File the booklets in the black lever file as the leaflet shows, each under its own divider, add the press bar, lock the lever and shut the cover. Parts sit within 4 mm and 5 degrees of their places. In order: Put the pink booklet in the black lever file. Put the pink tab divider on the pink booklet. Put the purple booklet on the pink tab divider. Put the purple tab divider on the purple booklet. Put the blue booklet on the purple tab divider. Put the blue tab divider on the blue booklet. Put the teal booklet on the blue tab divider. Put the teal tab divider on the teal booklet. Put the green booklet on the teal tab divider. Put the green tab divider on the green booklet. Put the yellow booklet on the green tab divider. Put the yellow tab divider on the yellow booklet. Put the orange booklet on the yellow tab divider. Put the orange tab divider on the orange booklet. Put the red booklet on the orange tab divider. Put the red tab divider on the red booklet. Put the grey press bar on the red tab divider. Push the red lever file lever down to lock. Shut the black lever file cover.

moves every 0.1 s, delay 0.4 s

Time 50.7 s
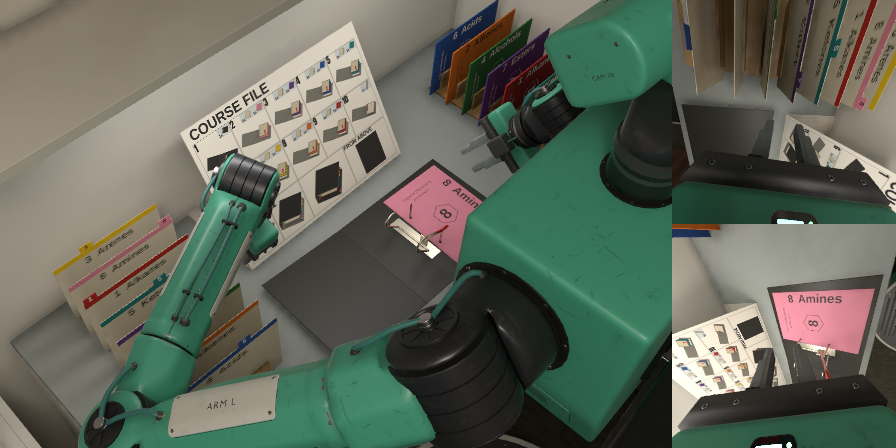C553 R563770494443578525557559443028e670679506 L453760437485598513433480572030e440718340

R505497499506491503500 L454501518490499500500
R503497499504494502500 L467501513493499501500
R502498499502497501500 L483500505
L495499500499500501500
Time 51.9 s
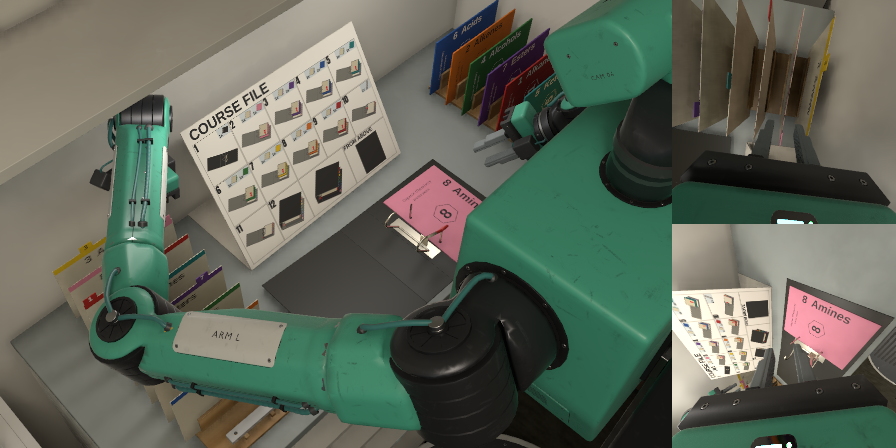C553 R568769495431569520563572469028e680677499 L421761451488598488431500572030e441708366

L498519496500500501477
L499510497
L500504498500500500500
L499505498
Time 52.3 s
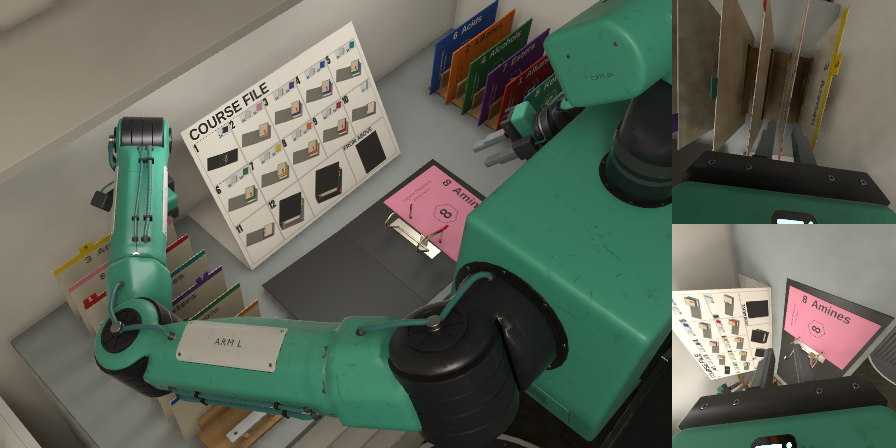C553 R568769495431569520563572469028e680677499 L418773449487599489431499572017e443713364

hold
R499499499
L499502498
L500488497501500501500
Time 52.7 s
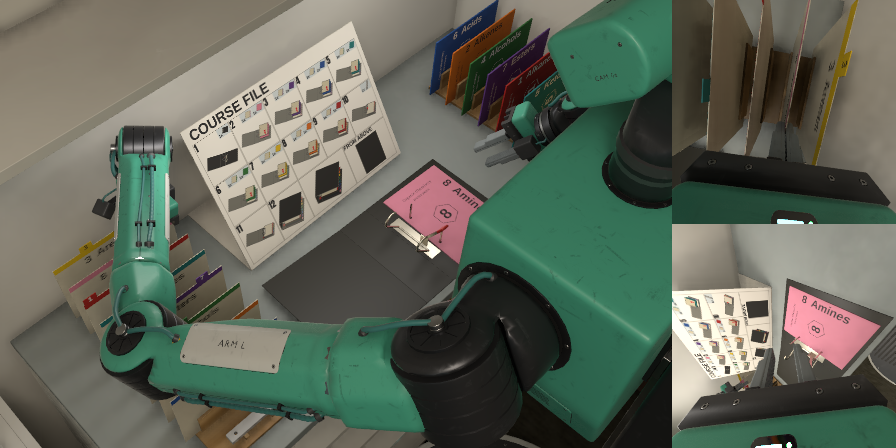C553 R568769495431569520562572469028e680677499 L418775448487598489431499572000e443714364

L501471497502500502500
L503453495504500504500e488483487
L506446492507500507500e486482480
L511447487513500512500e486487466
R500499498501500500500 L516453482517500516500
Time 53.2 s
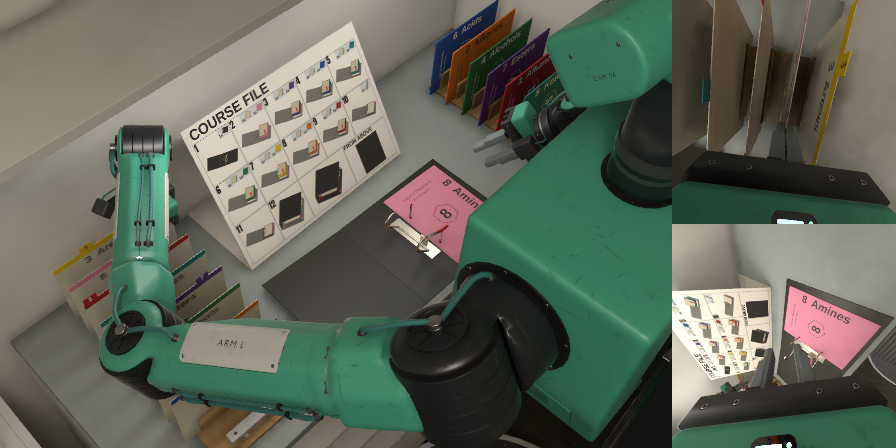C553 R568769495431569520563572469028e680677499 L418773448487598488431499572000e443713363

R499498495505498500500 L517456480519500518500
R499498491511495500500 L520458480519500518500
R499497487517492501500 L529462481514502513500
R499496485521491501500 L541466482508504508500
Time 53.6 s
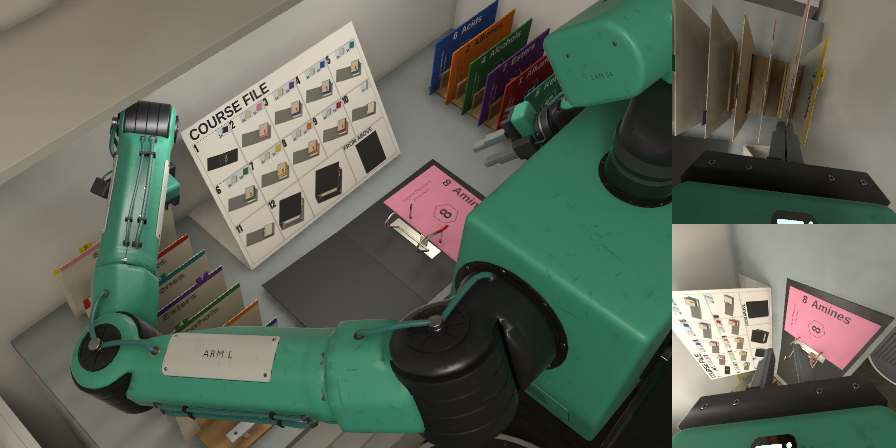C553 R568769495431569520563572469028e680677499 L421753446477597499432485571000e437707353

R499495483524490501500 L552477486499506500500
R499495482525489501500e491514505 L560487488491508494500e499495521
R499494482525489502500 L565492491487509491500e495480530
R499494482524489502500 L565493492486510490500e492463534
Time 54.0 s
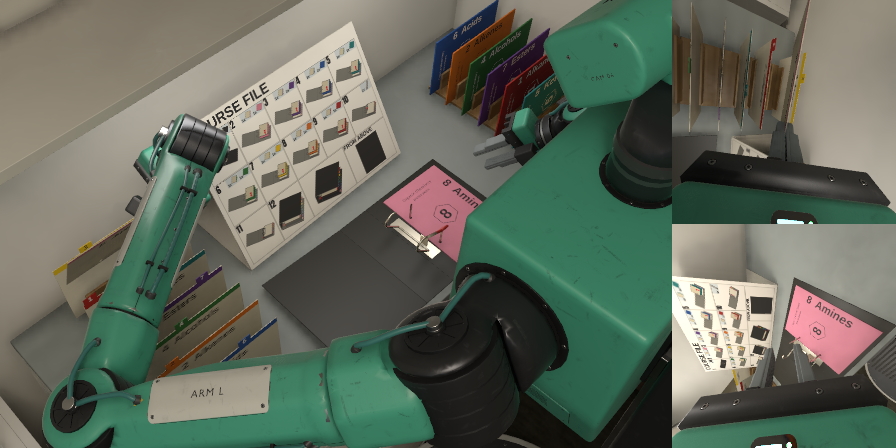C553 R567768491429565527564576488028e678679500 L432734437454585524441450564000e434705335

R499494481524489502500 L565495495486512491500e493454539
R499494480525490501500e490519503 L565499500487514492500e497453545
R498494480526489501500 L565504507488517494500e505457553
R499495480525489501500 L561508514489519495500e513477556
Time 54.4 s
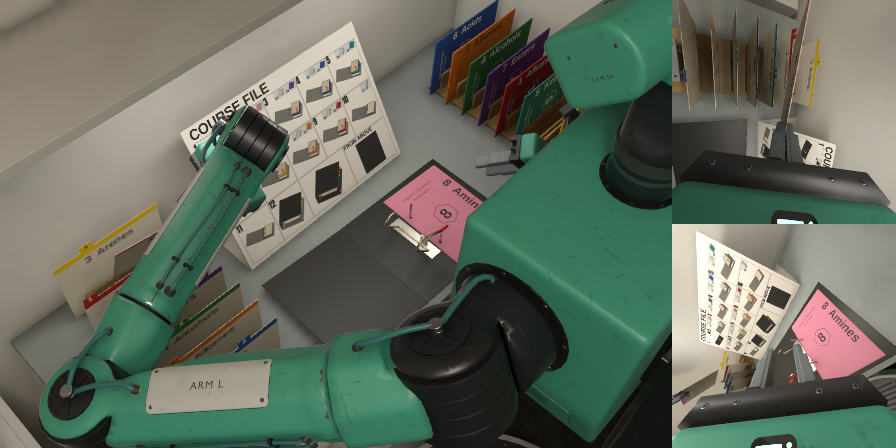C553 R566766485424554536563575521028e675683502 L454729433461590521445460573000e433701342

R499495480525489501500 L558513522491522497500e520498557
R498494480525489502500e493517500 L555517527493523498500e526507556
R498494479524489502500e497516497 L553518529494524498500
R498494478525489501500 L553518529494524499500
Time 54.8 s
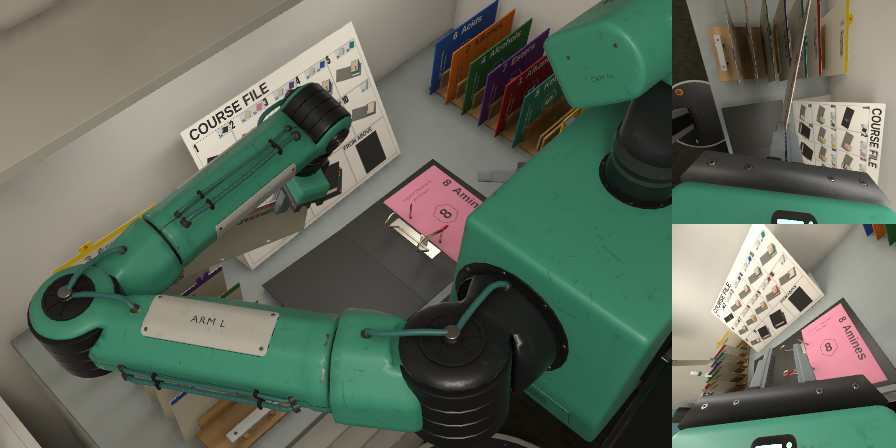C553 R566763476416537540554559560028e670692504 L484730434474596509462481590000e434681366

R499494478525489501500 L553518529494524499500
R498495478524489501500 L552519530495524499500
R494496483519491501500 L549519532496519499500
R489497489515494501500 L545519533498513499500
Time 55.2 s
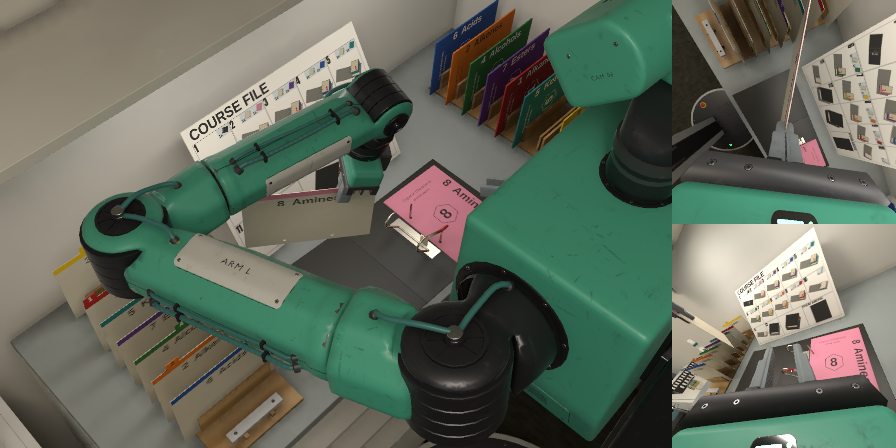C553 R565762469410523537544537582028e668697503 L505736444479598507489491599000e443684384

R482499496508496501500 L535516528499507499500
R479500501503498500500 L524512521
R485500502 L511506510501500500500
L503501502
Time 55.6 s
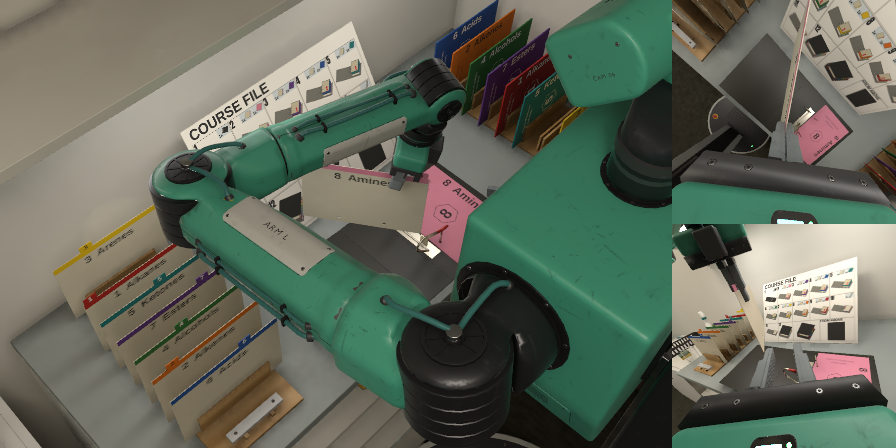C553 R563760461405511529530505595028e664703504 L529745459482598504523500597000e464689407

hold
hold
hold
hold
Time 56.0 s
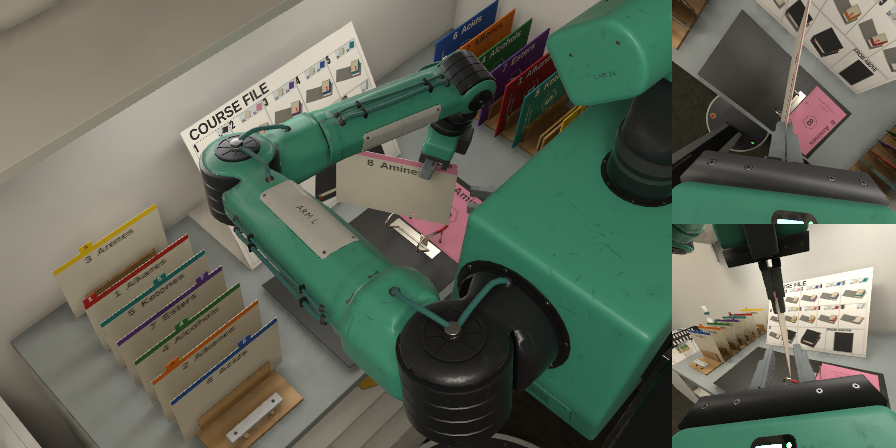C553 R557760462404509527527500596028e661705505 L538750467483598504528501596000e471691412

R500500499
hold
hold
hold
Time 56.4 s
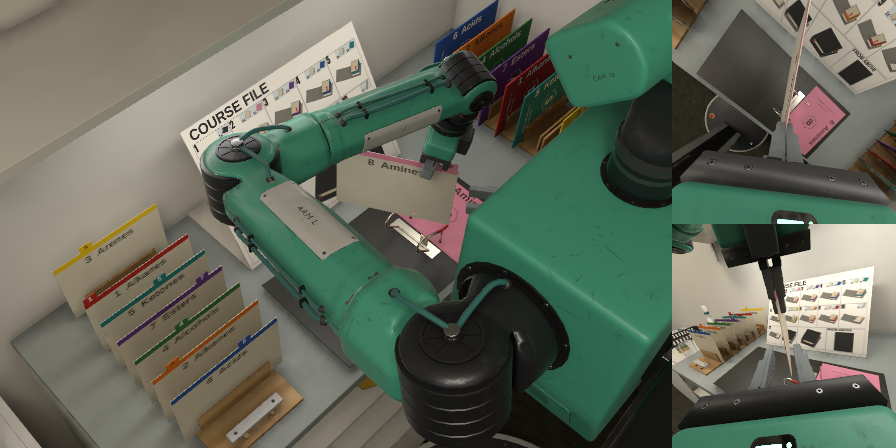C553 R557760461404509527527500596028e661705505 L538750467483598505527500596000e471691412

R489502502501500500500
R477504505502501499490
R472503506e478509507
R475502506500500499474
R485501503
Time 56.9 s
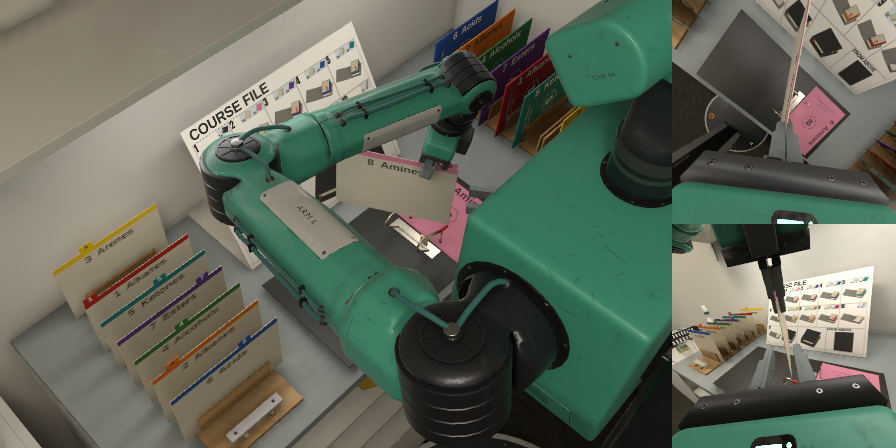C553 R557760462404509527527500596028e661705505 L538750467483598505527500596000e471691412

L503499498
hold
hold
R496499499
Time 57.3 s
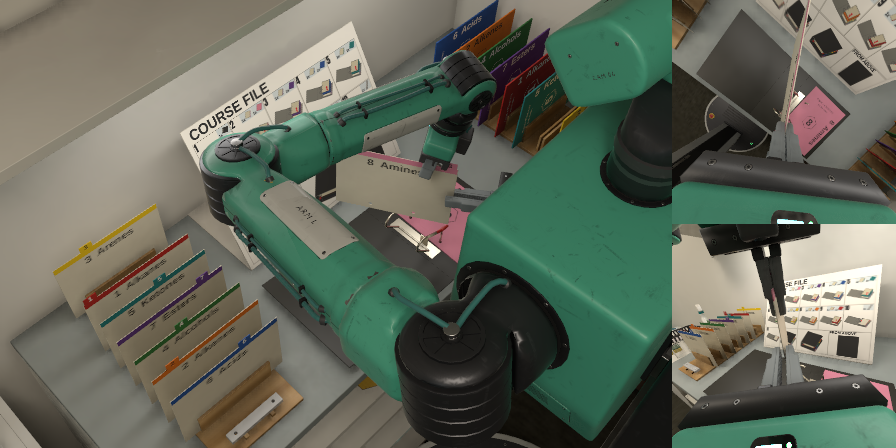C553 R546762465404510528528499596000e653709507 L536750467482598505527500596000e470691412

hold
hold
L505499498500500498530
hold
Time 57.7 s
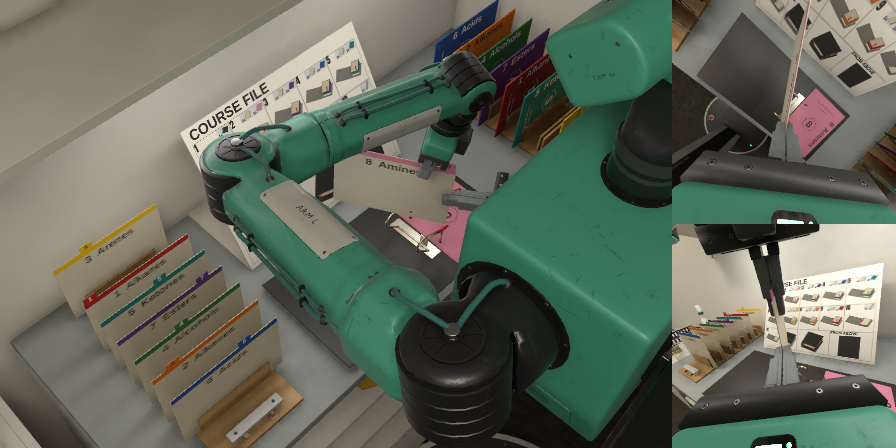C553 R546762465404509528528499596000e653709507 L537750467482598505527500596000e470690412

hold
L500499498
hold
hold
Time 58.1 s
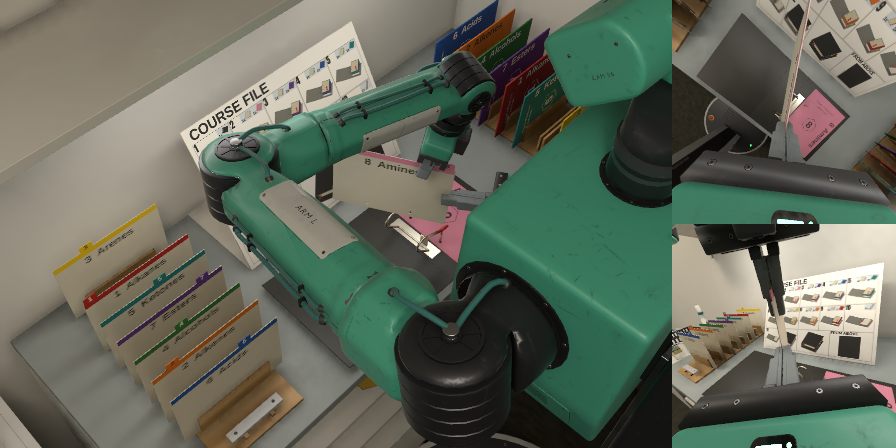C553 R546762465404509528528499596000e652709507 L537750467482598505527500596015e471691413

L500497498500500500540
L500486498500500500540
R501499499500501501500 L500473499500500500540
R506501503496502502500 L500469499500500500540
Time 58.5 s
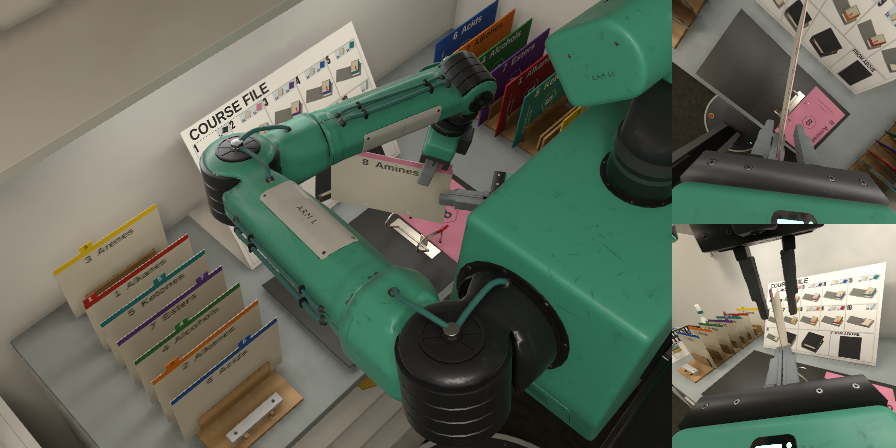C553 R545762465404510528528499596000e652709507 L538750467483598505527500596030e471691412

R511503507491504504500 L500474498500500500533
R518504512485506507500 L500484498
R522506515481508509500 L500494498
R524508518479509509500
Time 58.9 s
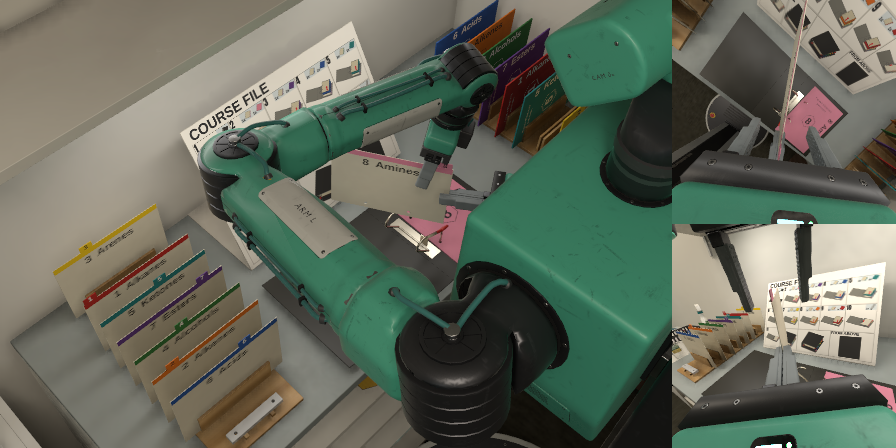C553 R545762465405509528528499596000e652709507 L538744467483598505527500596077e470688413

R525508519478509509500 L500500499
R526508518478509510500e510492498 L502505501501503500500
R525509516478509511500e508495498 L504512503501506499500
R520512512478509512500 L506519506501508498500
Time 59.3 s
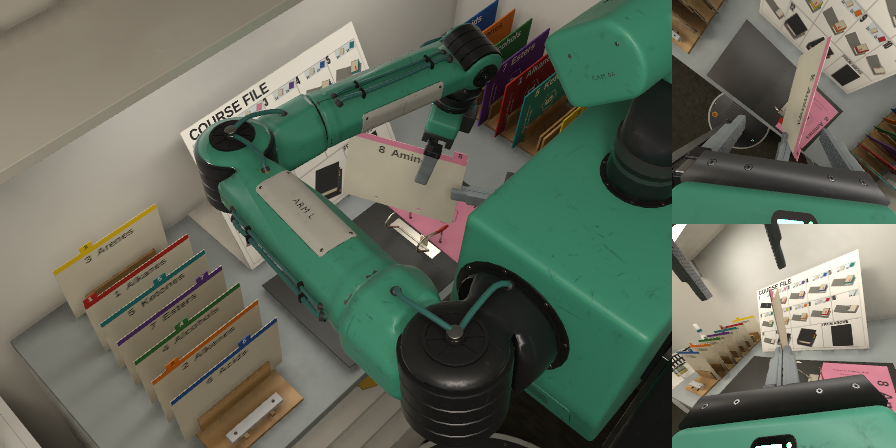C553 R553765471407507535536525590000e659707505 L538737467483598505527500596110e470685413

R514515507479509512500 L507524508501509497500
R509517502480509514500 L509527509501511497500
R506519498480509515500 L510530510501513497500
R504521496480509515500 L510532511502514497500
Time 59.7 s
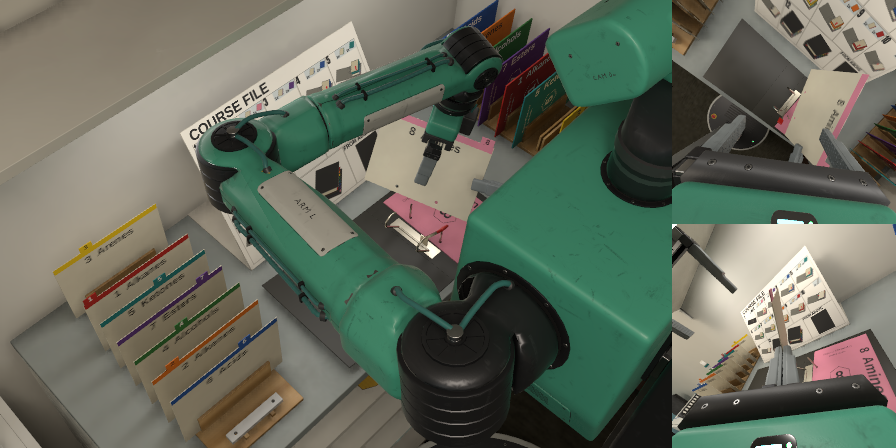C553 R564769479411506545540557572000e663706503 L539741468485599506532499595110e471687413

R504521496480509515500e486525493 L510532511502513496500
R505521496480509515500e487524492 L510532510501510497500
R504520495481508515500e489523491 L510532509501506498500
R502520495482506514500e491521491 L509529508501503499500
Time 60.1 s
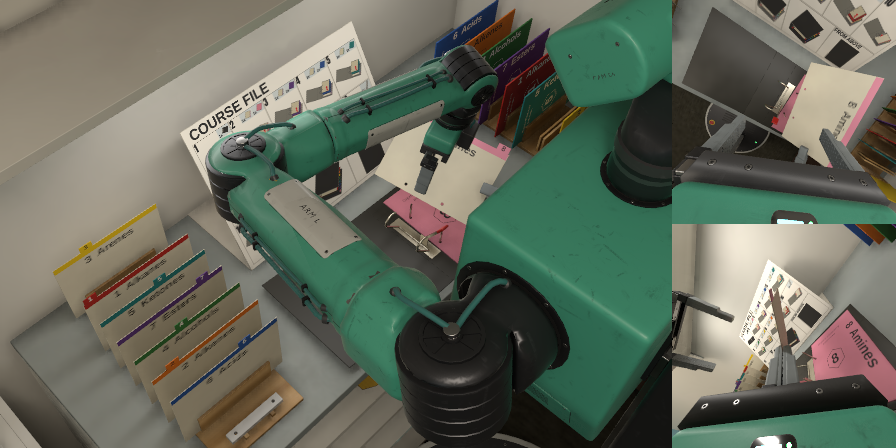C553 R568776480415503553533580549000e661712501 L542751472489599509545497589110e473692414

R500519495484504514500e491518492 L508525506
R498515496487502511500 L506518504
R497510496491501508500 L505513502
R498504497
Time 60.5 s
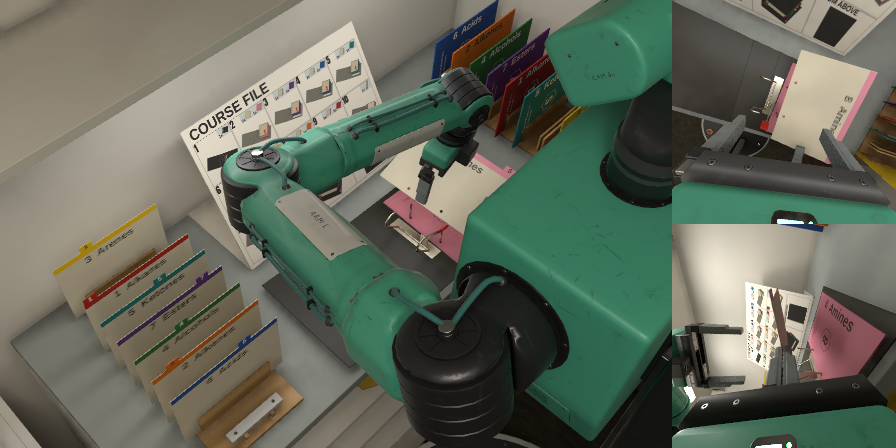C553 R569785479422501563518596521000e656723498 L546765477495599512558494581110e477699414

R500501498499500501500 L500501499
L500499499
hold
hold
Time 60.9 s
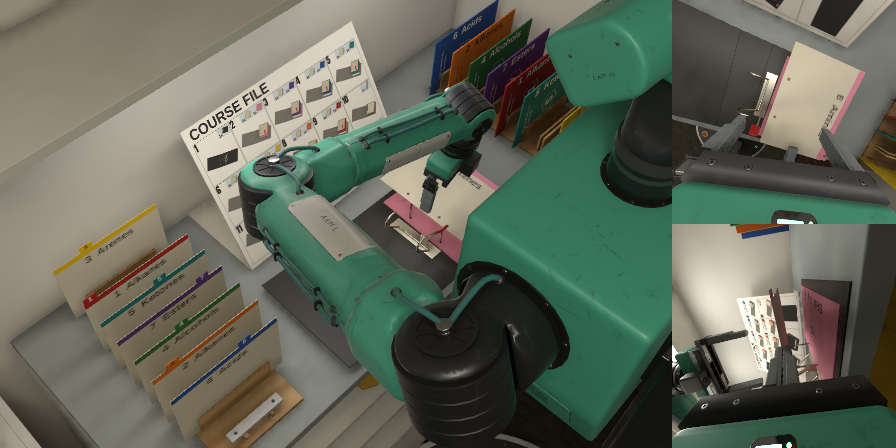C553 R569791478424500565501600501000e653729495 L549774480495599512559493581110e481704415

hold
R503501492500500501500
R507504487499500502500
R506504489
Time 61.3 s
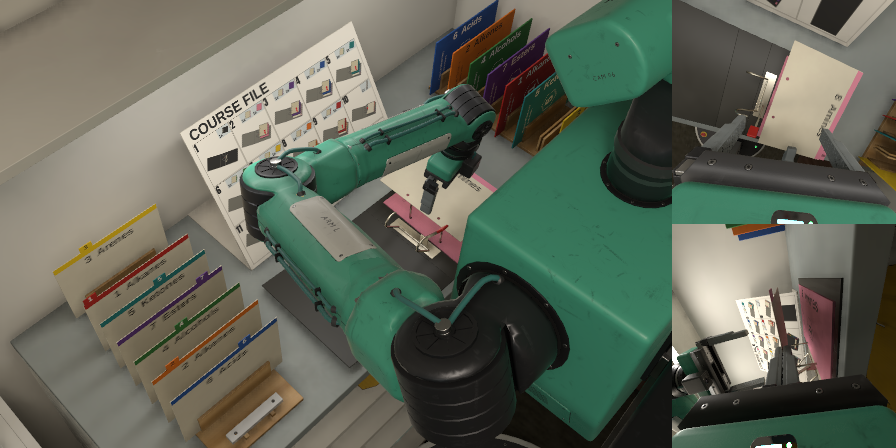C553 R569792477424500565500600500000e653729495 L549775480495599512559493581110e482704415

R502502496
R499501499499500499500
R499501499498500497500
R500501498496500496500
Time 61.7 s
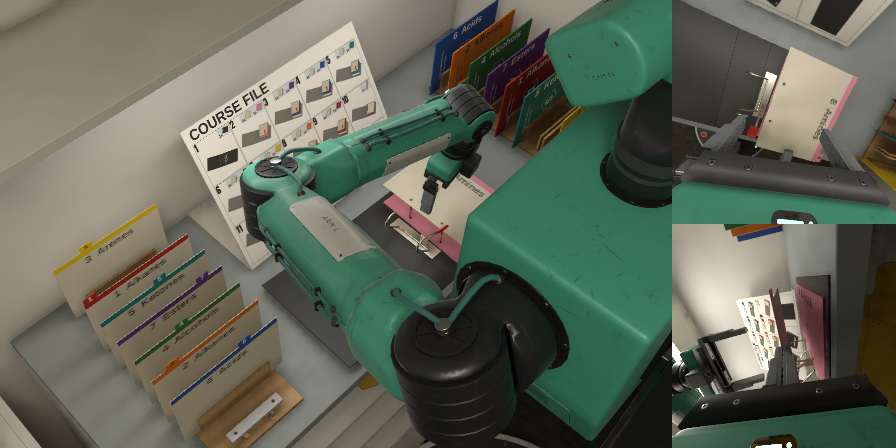C553 R571793474424500566499600499000e653731493 L549775480495599512558493581110e482704415

R501502498496500496500
R500501499497500497500
hold
hold
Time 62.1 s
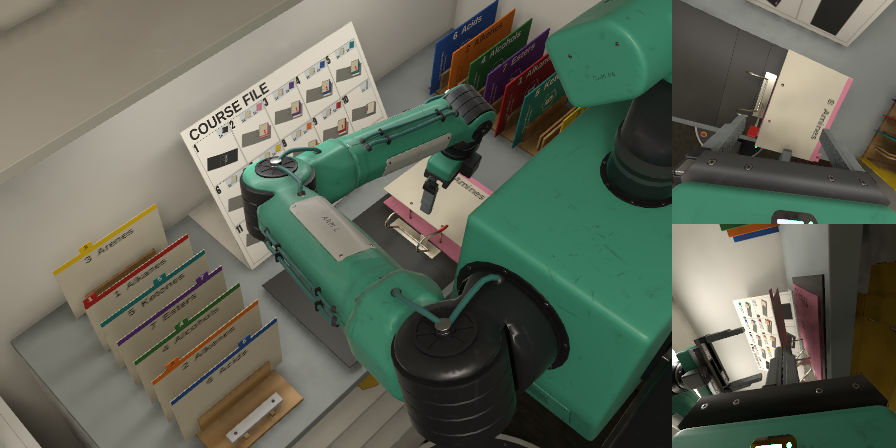C553 R570794474424503565501600497000e653731493 L549775480495599512558493581110e482704415

hold
R500505499
R500512499
R500515498
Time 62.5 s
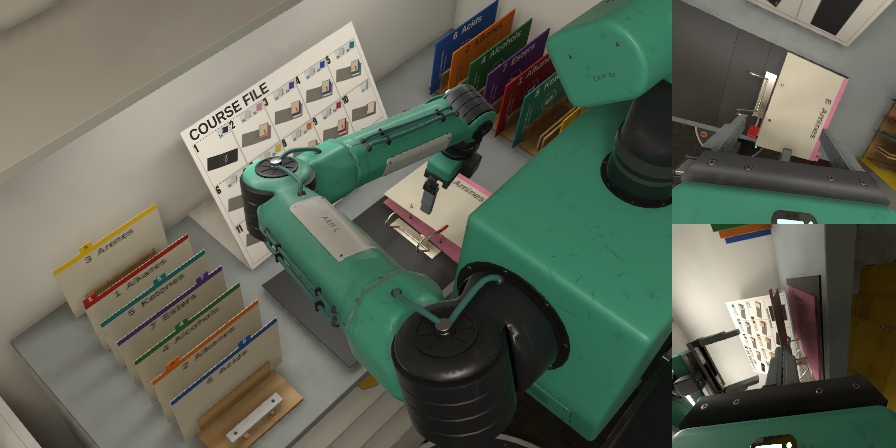C553 R571795474425508565505600493000e654729494 L549775480495599512558493581110e482704415

R500512498500499500514e493506498
R500507498500499500507
hold
hold
